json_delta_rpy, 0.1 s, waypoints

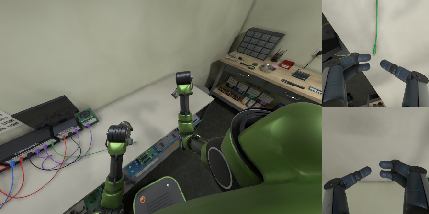R 583 -377 1047, 27 11 -96, -39 92 0, 16, tips 0 -17 130, 12 16 130, -12 16 130. L 448 33 946, 4 -1 -100, 97 -23 4, 19, tips 0 18 130, 12 -17 131, -12 -18 131. Base. Head -24 50. Camera 103 -30 1601, 58 -26 -77, -41 -91 0

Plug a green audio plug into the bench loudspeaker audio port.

{"right": {"position": {"x": 0.5, "y": -2.0, "z": -1.1}, "rotation": {"roll": 0.0, "pitch": 0.1, "yaw": 0.0}, "thumb": {"thumb_x": 0.0, "thumb_y": 0.1, "thumb_z": 0.1}, "index": {"index_x": 0.0, "index_y": 0.6, "index_z": 0.0}, "middle": {"middle_x": 0.0, "middle_y": -0.1, "middle_z": 0.1}}, "left": {"position": {"x": 0.5, "y": -1.8, "z": -0.2}, "rotation": {"roll": 0.2, "pitch": 0.0, "yaw": 0.0}, "thumb": {"thumb_x": 0.0, "thumb_y": 0.2, "thumb_z": 0.1}, "index": {"index_x": 0.0, "index_y": -0.3, "index_z": 0.1}, "middle": {"middle_x": 0.0, "middle_y": -0.3, "middle_z": 0.1}}, "base": {"forward": 0.2, "left": -1.0, "turn_left": 0.0}}
